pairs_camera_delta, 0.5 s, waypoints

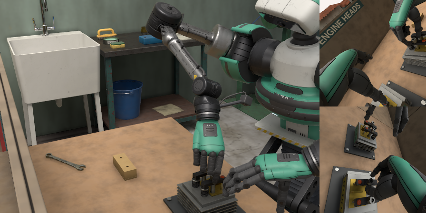R 138 173 962, 1 92 39, -2 39 -92, 13, tips 15 27 124, 15 67 125, 7 44 74, -10 40 66, -21 39 60. L 196 189 783, -33 85 40, 92 39 -8, 96, tips 15 12 123, 21 -106 124, 4 -106 125, -13 -107 122, -28 -104 102. Base. Camera 1441, -2 -92 -38

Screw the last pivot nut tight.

R: position x=+1 y=+1 z=-2 rotation rx=-0.9 ry=-39.0 rz=-16.4 grip=+1 thumb thumb_x=+0 thumb_y=+0 thumb_z=+0 index index_x=+0 index_y=-1 index_z=+0 middle middle_x=+0 middle_y=+0 middle_z=+0 ring ring_x=+0 ring_y=+0 ring_z=+0 little little_x=+0 little_y=+0 little_z=+0 | L: position x=+0 y=+1 z=+0 | base forward=+0 left=+0 turn_left=+0.0
